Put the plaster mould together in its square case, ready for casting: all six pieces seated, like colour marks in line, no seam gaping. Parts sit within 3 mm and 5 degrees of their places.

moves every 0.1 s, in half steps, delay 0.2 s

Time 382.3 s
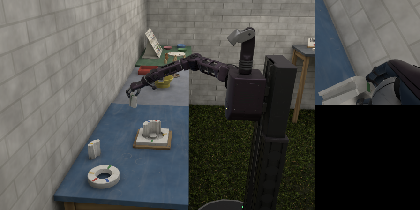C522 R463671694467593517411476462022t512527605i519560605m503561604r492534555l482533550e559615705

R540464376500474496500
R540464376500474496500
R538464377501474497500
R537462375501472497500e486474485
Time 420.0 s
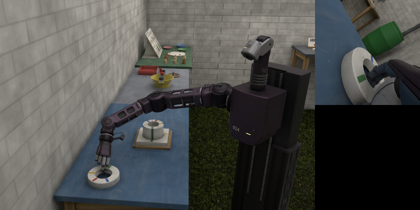C522 R439695538477594476517480404030t512522604i520564605m505564605r492534554l482533549e500638594

Rt503523492i499487497m500489497r499500498
Rt503525491i499486497m499487496r499500498l500500498
Ri499485497r500500498l500500498
Rr500500498
hold
Rr500500498l500501498
hold
R503496501
R503486501r500501499l500501499
R502472499
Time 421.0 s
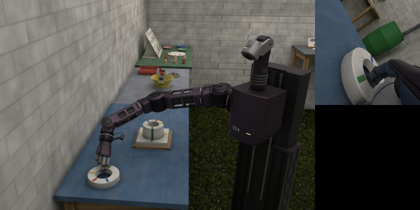C522 R439695538477594476517480404028t512522604i520563605m505563605r492534549l482534544e500637595

R503452498t504527490m500487496
R503434498t504530487i499483495m500485495r500501499l500501499
R504418500t505533485i498481495m499483494
R504414500t505534483i498480494m499482493
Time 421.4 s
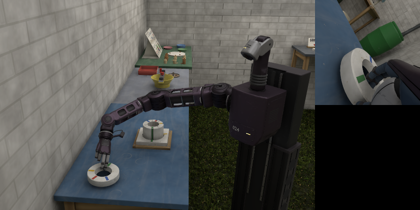C522 R439687538477595476517480404028t512523604i520563606m506563605r492535548l482535543e501633597

R504420500r499501499
R503432501
R503450501
R504466500
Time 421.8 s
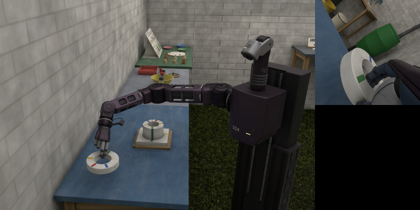C522 R439672538477594477517480404027t512523604i520563605m506563605r492536547l482535542e501627600

R503482498
hold
hold
hold
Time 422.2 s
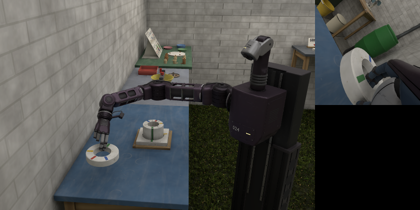C522 R439667538477595476517480404027t512523604i520563605m506563605r491536547l482535542e501625601

hold
B501504496
B503511489
B505520481
B507529474
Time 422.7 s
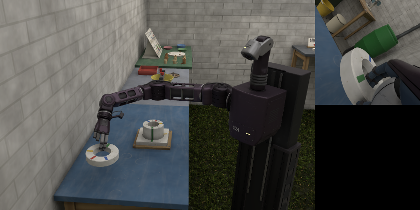C522 R439667538477594476517480403027t512523604i520563605m506563605r491536547l482535542e502625600

B509536467
Rt506534484m498481493 B512543461
B514549455
B516555449
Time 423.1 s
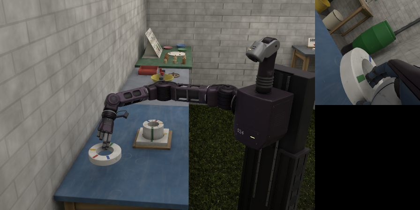C522 R444667540475594479508480402027t512523604i520563605m506563605r491536547l482535542e513625597

B517559445
B518562441
B519566438
B520568437
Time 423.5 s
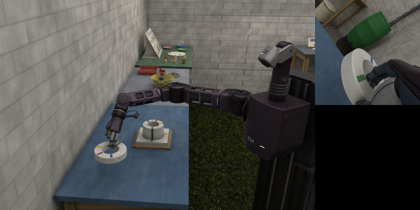C522 R453667543472594483493480402028t513523604i520563605m505563605r491536547l482535542e531625588

B521568436
B521567437
B520566438
B518564440
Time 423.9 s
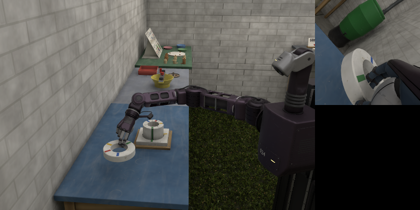C522 R465667545469594488475480405028t513523604i520563605m505563605r491536547l482535542e549625574

B517561443
B517557446
B515552452
B513546458
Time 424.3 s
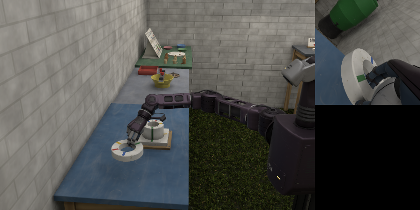C522 R476667545468594494458480411028t514523604i520563605m505563605r491536547l482535542e564625559

B511539463
B509532469
B506524477
Rt503534484m500482493 B504516485
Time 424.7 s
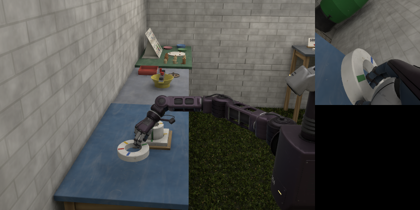C522 R482667543467594498448480417028t514523604i520563605m505563605r491536547l482535542e571625548

B502508493
hold
hold
hold
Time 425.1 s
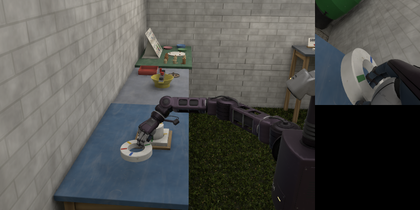C522 R485667543467594499445480419027t512523604i520563605m506563605r491536547l482535542e573625545

hold
R504494502500508500500
R507494512498518501500
R511494524499530503500
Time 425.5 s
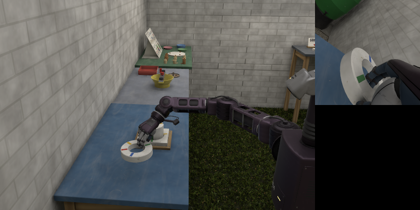C522 R485667543467595499444480419027t512523604i520563605m506563605r491536547l482535542e574625545

R514492534499540503500
R514490541498550501500
R513490544498556501500
R514492545499558503500
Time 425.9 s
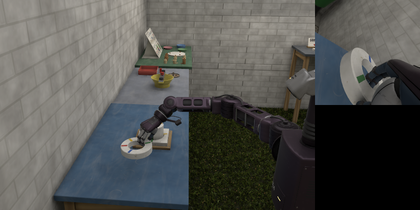C522 R487666551468594508423480439027t512523604i520563605m506563605r491536547l482535542e582624548

R514492545499558503500
R514494545499558503500t506533484
R514494545499558503500
R514496545499558503500
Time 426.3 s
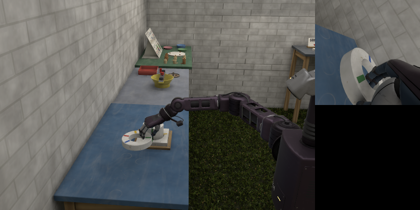C522 R489665560473594520407479471027t512523604i520563605m506563605r491536547l482535542e588622550

R513496546499558503500
R512496549499558503500
R512496549501558502500e485496498
R512496549503560501500e476496492
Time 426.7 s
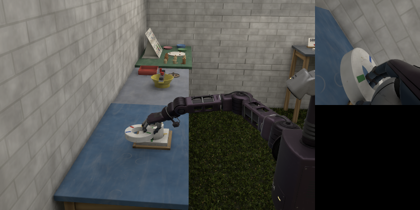C522 R492665571482594529403478511027t513523604i520563605m506563605r491536547l482535542e589622550

R511496547503560501500e473498491
R513498546501558502500e465498489
R512496549501558502500
R513496551503560501500
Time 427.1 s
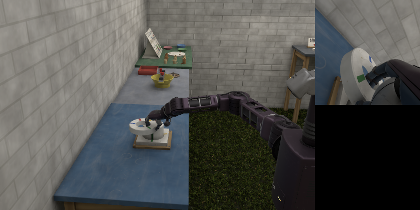C522 R495665582495594534416477550027t513523604i520563605m506563605r491536547l482535542e583621549

R514498548503558501500
R513498544503554501500
R510500539503546501500
R508512523503532501500
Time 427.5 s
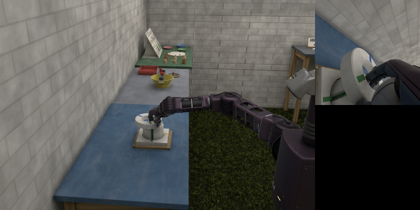C522 R498665594510593534447476582027t513523604i520563605m506563605r491536547l482535542e573621545

R505522511500518500500
R505514504
hold
R502496496503500501500
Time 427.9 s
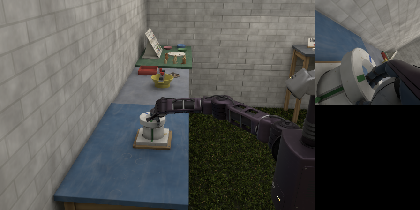C522 R499669598516594532461476589027t513523604i520563605m506563605r491536547l482535542e567623541

hold
hold
R503502498502498499500
R505508497503498498500
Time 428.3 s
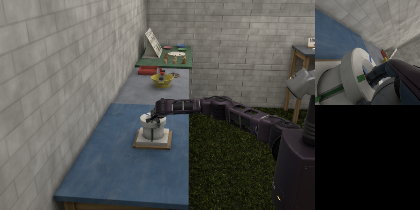C522 R499669598516593532461476589027t513523604i520563605m506563605r491536547l482535542e567623541

R505512497
R502512496
R501512497
R501510497
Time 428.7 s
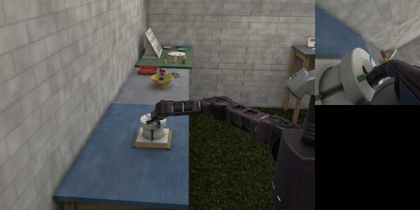C522 R500671598516593534460475588027t513523604i520563605m506563605r491536547l482535542e567625541

Rm498481492
hold
hold
R503500498500498500500t505526490i499485497m499485495
